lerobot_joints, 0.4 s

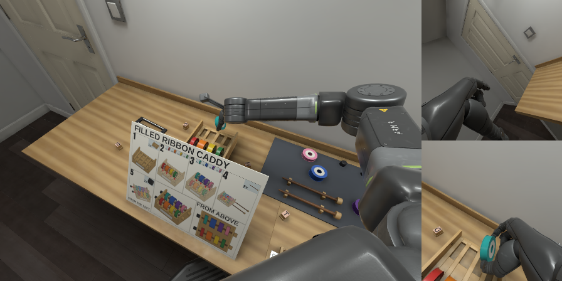R joints 75 48 -98 97 31 -65 115, 565 -254 128, 24 20 -95, 76 -64 6, 34, tips 14 13 125, 14 79 125, 7 45 63, -10 43 56, -22 41 51. L joints -6 48 40 115 62 -58 -5, 439 500 335, 57 0 -82, -82 0 -57, 72, tips 15 12 123, 15 -105 124, 6 -44 74, -10 -40 66, -22 -39 60. Torso joints 381. Base. Head -20 50. Camera 64 -25 669, 60 -22 -77, -34 -94 0
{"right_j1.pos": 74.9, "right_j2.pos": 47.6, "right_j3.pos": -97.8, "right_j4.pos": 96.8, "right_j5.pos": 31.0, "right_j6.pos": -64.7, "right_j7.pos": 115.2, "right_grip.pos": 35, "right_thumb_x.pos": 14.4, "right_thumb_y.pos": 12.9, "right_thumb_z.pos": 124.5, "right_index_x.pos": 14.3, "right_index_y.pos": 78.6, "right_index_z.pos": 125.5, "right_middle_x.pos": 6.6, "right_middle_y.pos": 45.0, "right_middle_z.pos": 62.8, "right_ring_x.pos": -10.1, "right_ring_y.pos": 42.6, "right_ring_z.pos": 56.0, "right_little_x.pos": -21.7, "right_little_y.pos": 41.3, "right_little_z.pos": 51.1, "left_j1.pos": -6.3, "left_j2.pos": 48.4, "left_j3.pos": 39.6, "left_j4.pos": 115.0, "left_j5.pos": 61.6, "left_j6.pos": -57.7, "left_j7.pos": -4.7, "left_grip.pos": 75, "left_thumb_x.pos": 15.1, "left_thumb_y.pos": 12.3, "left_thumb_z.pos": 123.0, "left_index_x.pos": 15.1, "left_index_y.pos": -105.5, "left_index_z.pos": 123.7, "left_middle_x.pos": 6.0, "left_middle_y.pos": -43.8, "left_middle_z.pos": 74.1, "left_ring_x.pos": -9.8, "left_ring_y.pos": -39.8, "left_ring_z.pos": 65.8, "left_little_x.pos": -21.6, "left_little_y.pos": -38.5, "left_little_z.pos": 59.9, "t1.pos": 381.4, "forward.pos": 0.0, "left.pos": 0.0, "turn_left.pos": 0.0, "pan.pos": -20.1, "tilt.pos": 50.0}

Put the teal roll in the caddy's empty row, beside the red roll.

{"right_j1.pos": 66.1, "right_j2.pos": 38.4, "right_j3.pos": -94.2, "right_j4.pos": 85.4, "right_j5.pos": 19.2, "right_j6.pos": -55.1, "right_j7.pos": 134.8, "right_grip.pos": 19, "right_thumb_x.pos": 15.7, "right_thumb_y.pos": 28.3, "right_thumb_z.pos": 123.1, "right_index_x.pos": 16.0, "right_index_y.pos": 62.3, "right_index_z.pos": 123.3, "right_middle_x.pos": 6.6, "right_middle_y.pos": 45.0, "right_middle_z.pos": 62.7, "right_ring_x.pos": -10.6, "right_ring_y.pos": 42.2, "right_ring_z.pos": 56.5, "right_little_x.pos": -21.2, "right_little_y.pos": 40.8, "right_little_z.pos": 51.2, "left_j1.pos": -6.3, "left_j2.pos": 48.4, "left_j3.pos": 39.7, "left_j4.pos": 115.1, "left_j5.pos": 61.7, "left_j6.pos": -57.7, "left_j7.pos": -4.7, "left_grip.pos": 75, "left_thumb_x.pos": 15.0, "left_thumb_y.pos": 12.0, "left_thumb_z.pos": 123.1, "left_index_x.pos": 15.4, "left_index_y.pos": -105.7, "left_index_z.pos": 124.2, "left_middle_x.pos": 6.1, "left_middle_y.pos": -43.7, "left_middle_z.pos": 74.0, "left_ring_x.pos": -9.9, "left_ring_y.pos": -39.9, "left_ring_z.pos": 65.7, "left_little_x.pos": -21.3, "left_little_y.pos": -38.5, "left_little_z.pos": 59.8, "t1.pos": 381.7, "forward.pos": 0.0, "left.pos": 0.2, "turn_left.pos": 0.0, "pan.pos": -20.1, "tilt.pos": 50.0}
